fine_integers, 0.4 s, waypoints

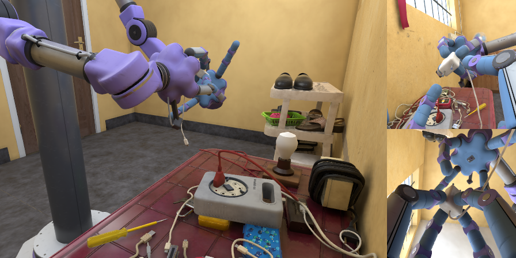R 582 5 852, 8 100 0, -82 7 56, 30, tips 0 -25 178, 19 0 179, 0 25 178, -20 0 178. L 570 71 827, 19 -92 35, -81 6 58, 56, tips 0 38 179, 146 0 158, 0 -38 179, -146 0 158. Camera 831 -609 893, -37 88 -29, 92 39 1
58221,526,85150,-7899,16501,15792,2986,0,-2482,17786,1872,-30,17851,36,2464,17809,-1986,-10,17819,57033,7074,82690,11941,-4359,9540,5610,0,3774,17877,14574,-22,15787,12,-3795,17877,-14571,13,15789

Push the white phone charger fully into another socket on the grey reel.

62072,-1240,81799,-8975,19287,13362,1462,0,-1054,17053,-339,-27,16539,-48,250,16599,139,-5,16598,55693,9204,79531,13026,-3789,8717,5637,0,3821,17837,14492,-24,15816,11,-3863,17838,-14507,14,15820
